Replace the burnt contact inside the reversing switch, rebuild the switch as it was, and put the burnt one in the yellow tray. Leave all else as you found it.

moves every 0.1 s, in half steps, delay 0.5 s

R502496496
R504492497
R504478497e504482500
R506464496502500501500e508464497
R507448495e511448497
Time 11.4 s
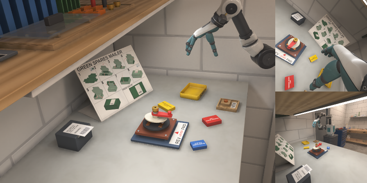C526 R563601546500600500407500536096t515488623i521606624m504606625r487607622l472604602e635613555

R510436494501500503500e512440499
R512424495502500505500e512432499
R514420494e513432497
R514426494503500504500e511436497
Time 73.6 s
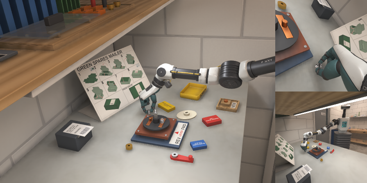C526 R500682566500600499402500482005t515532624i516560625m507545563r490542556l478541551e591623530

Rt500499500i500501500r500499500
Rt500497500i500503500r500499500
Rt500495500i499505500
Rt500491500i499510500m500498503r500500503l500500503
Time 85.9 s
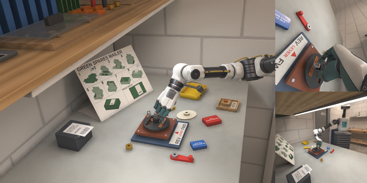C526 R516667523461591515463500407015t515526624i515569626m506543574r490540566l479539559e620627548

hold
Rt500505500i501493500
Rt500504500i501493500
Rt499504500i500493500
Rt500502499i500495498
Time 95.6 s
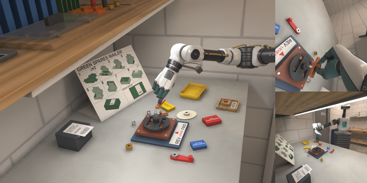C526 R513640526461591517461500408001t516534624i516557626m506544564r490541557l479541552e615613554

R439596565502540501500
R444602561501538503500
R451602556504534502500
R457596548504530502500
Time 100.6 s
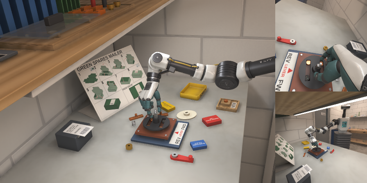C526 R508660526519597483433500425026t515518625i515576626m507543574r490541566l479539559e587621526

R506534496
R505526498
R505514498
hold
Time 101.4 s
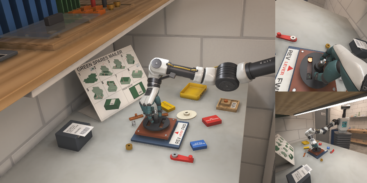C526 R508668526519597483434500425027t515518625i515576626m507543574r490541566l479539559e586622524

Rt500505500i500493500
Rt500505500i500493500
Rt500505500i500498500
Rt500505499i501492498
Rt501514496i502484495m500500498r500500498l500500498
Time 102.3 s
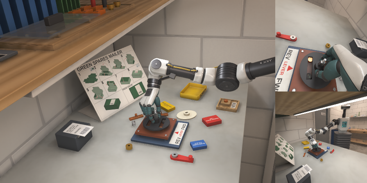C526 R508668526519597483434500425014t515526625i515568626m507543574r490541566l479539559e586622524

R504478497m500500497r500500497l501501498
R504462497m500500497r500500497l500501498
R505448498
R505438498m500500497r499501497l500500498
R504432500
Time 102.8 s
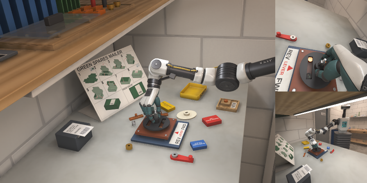C526 R508668526519597483434500425012t515528624i515566626m507544570r490541562l479539556e586622524

R504430497m500500497l500501498
R504432497
R500444487m500501498r500501499l500501499
R497458471
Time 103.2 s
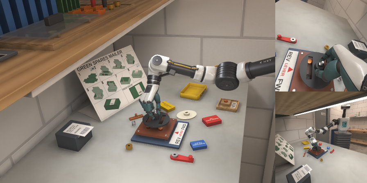C526 R508660526519597483434500425012t515528624i515566626m507544567r490541559l479541554e587621526

R489482443
R485506420
R480532400
R475552391
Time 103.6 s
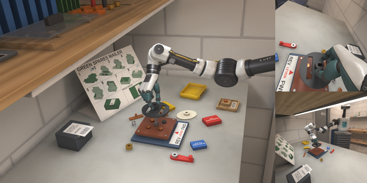C526 R508647526519597483434500425012t515528624i515566626m507544563r490542557l478541552e586617527

R475566391
R477572396
R481578407
R484578422
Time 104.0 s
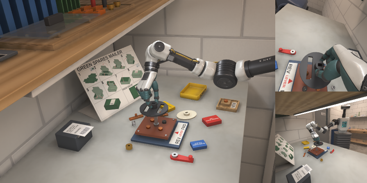C526 R504647511519597483434500425013t515528624i515566626m507545562r490542556l478542551e584622520

R489570443
R493562461
R498548479
R500536491
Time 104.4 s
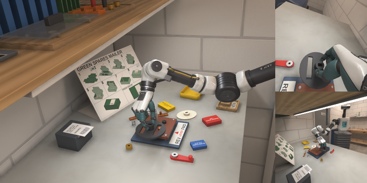C526 R500661491520597483434500425013t515528624i515566626m507545562r490542556l478542551e581629505

R504516497
R503502499
hold
hold
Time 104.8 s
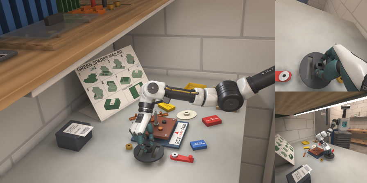C526 R497676481520596483434500425013t515528624i515566626m507545562r490542556l478542551e580631497

Rt501520494i504479493r500501499
Rt501517496i503484496m500500501
Rt500499502i501504502m500499504r500500501
Rt499476502i499525501m499499506l501499502
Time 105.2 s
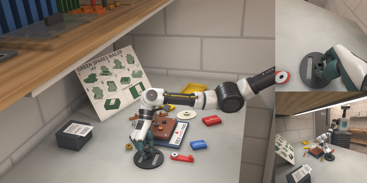C526 R497680480519597483434500425013t515527624i515566626m507545562r490542556l478542551e580631496

Rt499467500i499532499m499500506r500499505
Rt501470498i500527497m500500506r500498506l500499504
Rt501481496i501517496m500500506r500499504l500499503
Rr500500502l501498504
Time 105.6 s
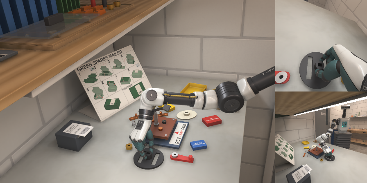C526 R497680480519597483434500425016t515526626i516569627m507544565r490542556l478542551e580631496

Ri500504499r500500502l501498503
Rr500500502l500499503
Rr500500502
Rr500500502
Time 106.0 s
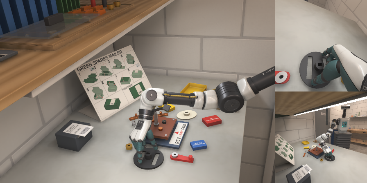C526 R497680480519597483434500425065t515492624i515602625m506544572r490541562l478540555e580631496

R504490500500502500500t500513502i500493502
R506470505502508501500t500517500i500489502
R510448516502516501500t500514497i500487501
R518436530503528504500t500510491i500489495
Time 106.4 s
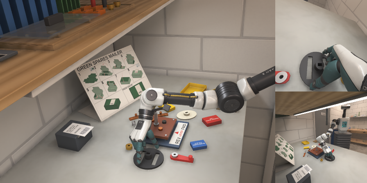C526 R497680480519597483434500425072t515488623i515606624m506544574r490541565l478539559e580631496

R523432539504538505500t501511484i500490490
R529428549507550504500t501510486i501488483
R532422559507562504500t501512491i501489487
R538422567509572505500t500510497i501490493
R539428569510574503500t500501499i500500498
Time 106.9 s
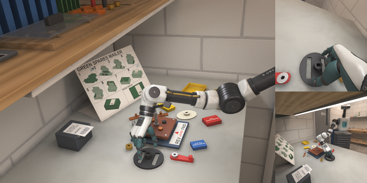C526 R498672484516597482426500433045t515507620i515589625m506544574r490541566l478539559e585636501

R537438568511574501500t500504499i501496499m500500498r500500499l501501499
R534448569512574499500t500501500i500496500m500499500r500499500l500500501
R534460569511576497500m500500501l500500501
R532474568511574497500t500499500i500499500m500500501r500500501
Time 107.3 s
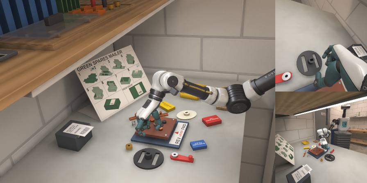C526 R503659494507598482407500463025t517520607i516576608m506544574r490541566l478539559e597642514

R531490567512572495500t501505499i501495498m500500498r500500499l501501499
R529510562510566494500t500501500i500499500m500501500r500500501l501500500
R526536554508558493500t500503499i500496499m500500499r500500499l500500499
R522564545505550494500t500498500i500502501m500500501r500500501l500500501
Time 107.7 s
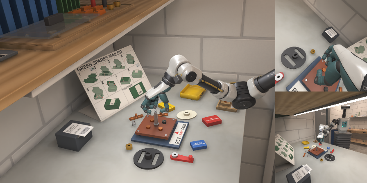C526 R511647511497599490402500521018t517523606i517570608m506543574r490540566l478539560e602643520

R517582533505538494500t500499501
R513588523503524495500
R508580511501514498500
R504566505
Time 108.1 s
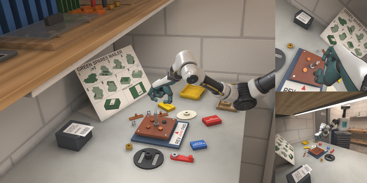C526 R515647523497600497420499560015t517526606i517568607m506544573r490540566l479539559e603645518

R503544499502502501500
R503518499
hold
hold
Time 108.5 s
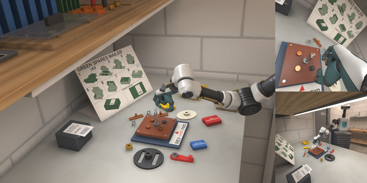C526 R518666530500600499437501578017t517525607i517569607m506544574r490540566l479539560e608650515

hold
R501512498501500498500
R499526497
R502530496
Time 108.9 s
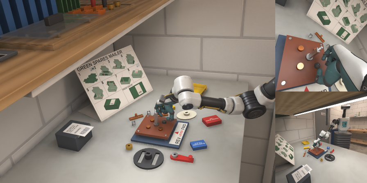C526 R519672530500600500438500578017t517525607i517569607m506544574r490540567l479539560e610652514

R502522496
R503512499
hold
hold
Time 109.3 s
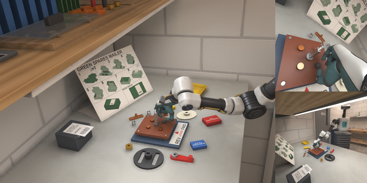C526 R518675530501600500438500578017t517525607i517569607m506544574r490540567l479539560e610652513

Rt501505500i500496501
hold
Ri500495501
Rt500502500i501495500
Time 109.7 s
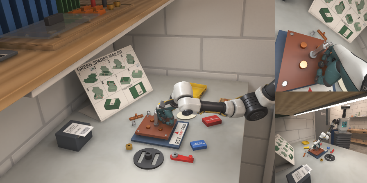C526 R518678530500600500438500578016t517525607i517569607m506544574r490540567l479539560e611653513

Ri501495500
Rt500497500i501495500
R503500495i500494500
hold
Ri501494499
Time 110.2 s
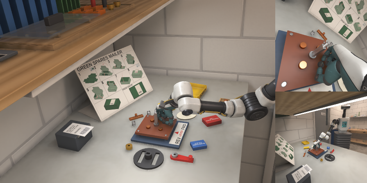C526 R518678531500600500438500578010t518529607i517566608m506543574r490540567l479539560e611653513

Ri501493499
hold
Rt500503499i500498499r500500499l500500499
Rt500505498i501496497m500500497r500500497l500500497
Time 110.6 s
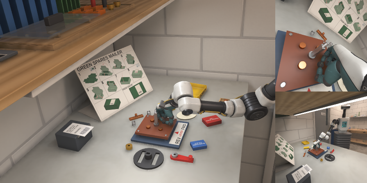C526 R518678531500600501438500579011t518527607i518563609m506543574r490540567l479539560e611653513

Rt500505498l501500497
Rm500500497r500500497
Rt500502499m500500497r500500497l501500497
R502494496t500501499m500500497r500500497
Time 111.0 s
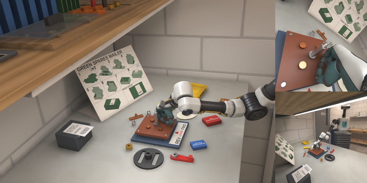C526 R518678531500600500438500578009t518527607i518560608m506543574r490540566l479539560e611653513

R502488496m500500497r500500497l500500498
R500480496m500500497r500500497l500500498
R500472496
R502470496i501494497m500500497r500501498l500501498
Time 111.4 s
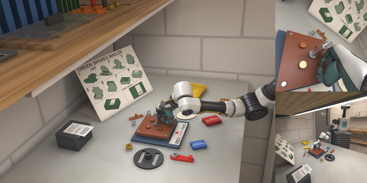C526 R518678530500600500438500578007t518531606i518561608m506544570r490540562l479539556e612653513

R503470499
R502464501
R502456501m500501498r499501499l500501499
R501446498
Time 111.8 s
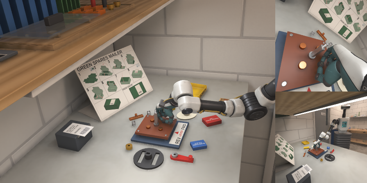C526 R518676530500600500438500578007t518530606i518561608m506544566r491540559l479539553e611653513

R502438496
R501430498r500501499l500501499
R503426499
R506452514499502497500
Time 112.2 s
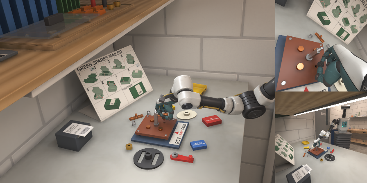C526 R518668530500600500438500578007t518530606i518561608m506544563r490541557l479541552e609651514

R513498540497506492500
R521536569495512488500
R526548585495516488500
R532548595496518487500
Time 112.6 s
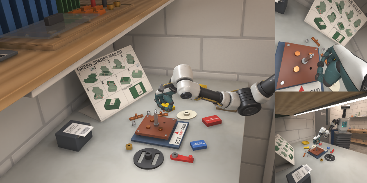C526 R518654530500600500438500578007t518530606i518561608m506545563r490542556l478542551e604647516

R538544596495520488500
R542536598495522488500
R545526600496524491500
R549518602497526492500
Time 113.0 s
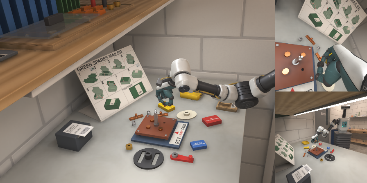C526 R522661543507600497444506583007t518530606i518561608m506545563r490542556l478542551e607643526

R553514602496528494500
R558510597498532495500
R561504595503538495500
R567500593505542496500
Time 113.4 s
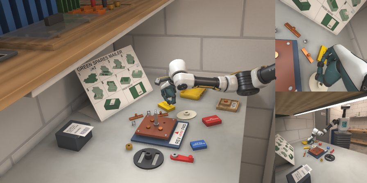C526 R531670566515598491460515591007t518530606i518561608m506545563r490542556l478542551e613635539

R570494592506542496500
R571492586511542497500
R572492575513544496500
R569494563515542497500
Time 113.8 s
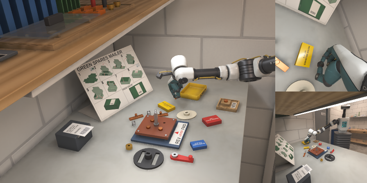C526 R541672584517598487481517597007t518530606i518561608m506545563r490542556l478542551e619625549

R564496551515538497500
R558496541516534495500
R549494532515528497500
R535494520511520497500
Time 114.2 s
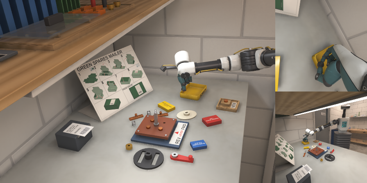C526 R555672603515598488512511599007t518530606i518561608m506545563r490542556l478542551e622616556

R520494508
hold
hold
hold
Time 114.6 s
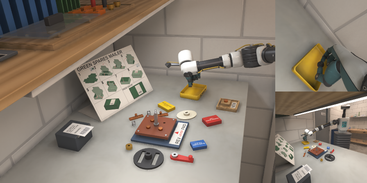C526 R566672613515599494536500593007t518530606i518561608m506545563r490542556l478542551e624613557

hold
hold
R503496495
hold
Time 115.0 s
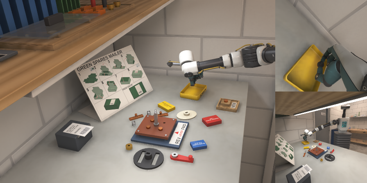C526 R568672614516599496540498592007t518530606i518561608m506545563r490542556l478542551e624614557

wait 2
R505502496503512508500
R505514496504524513500
R506528496504526513500
R505538496503522511500
R505540496504512506500
R503536495
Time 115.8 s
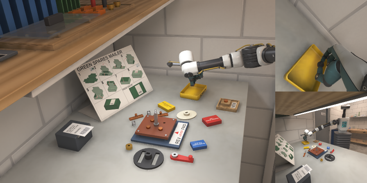C526 R568673614514599496542498591007t518530606i518561608m506545562r490542556l478542551e625614557

R503518495
R503504495
hold
hold
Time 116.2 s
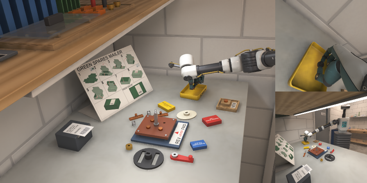C526 R568680614505600497555500583007t518530606i518561608m506545563r490542556l478542551e622621553

hold
hold
R503494499
hold
hold
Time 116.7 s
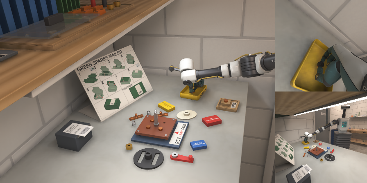C526 R568684614505600497555499583007t518530606i518561608m506545563r490542556l478542551e621624551

hold
Ri500497499
R504494497t501500500i500499500
Rt500498500i500502500
Rt500495500i500504499
Rt499493501i500507499m500499503r500499502l500499501
Rt499496500i499506500m500499506l501497503
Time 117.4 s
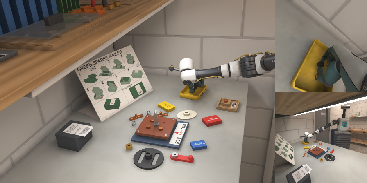C526 R568683614506600497555499583007t518530606i518561608m506545563r490542556l478542551e621624551

Rt499500500m500500507r500499506l500499504
Rm500500506r500499504l500499503
Rm500500505l500501504
Rm500500504r500500502l501499504
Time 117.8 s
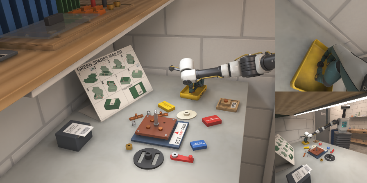C526 R568683614506600497555499583013t518527606i518564607m506545563r490542556l478542551e621623551

R502488496r500500502l501499504
R503474495r500500502
R504456497r500500502
R505444498r500500502
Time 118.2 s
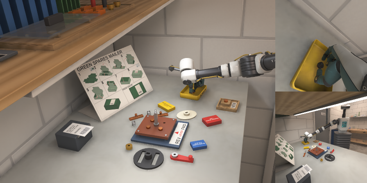C526 R568683615506600497555499583016t517525606i517569608m506544571r490540562l478540555e621623551

R488450485500490500500
R459470461497474501500
R435488438496460503500
R420490423501452503500
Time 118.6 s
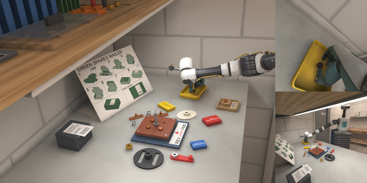C526 R568679614505600497555499583016t517525606i517569608m506544574r490540564l479539559e623620554

R416486414507450504500
R418478410509452505500
R427472415510456507500
R437466422512462508500
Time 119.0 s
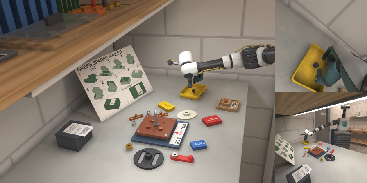C526 R560673608505600497541501591016t517525606i517569608m506544574r490540566l479539560e624616556

R448466431512470508500
R455466439510476507500
R466468449507480508500
R474470459507484508500
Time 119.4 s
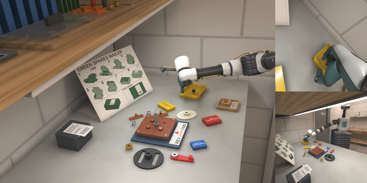C526 R543669591502600504508496600016t517525606i517569608m506544574r490540566l479539560e622625550

R483478471506490505500
hold
R500496496500498500500
hold
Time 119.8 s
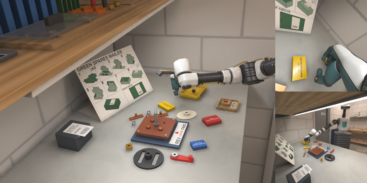C526 R534664579496599511491489599016t517525606i517569608m506544574r490540566l479539560e619632545

hold
B498500496
B493501485
B486503468
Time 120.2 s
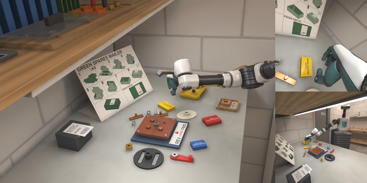C526 R531660575492599514486485598016t517525606i517569608m506544574r490540566l479539560e618633543

B478505451
B472506439
B468506431
B468507429
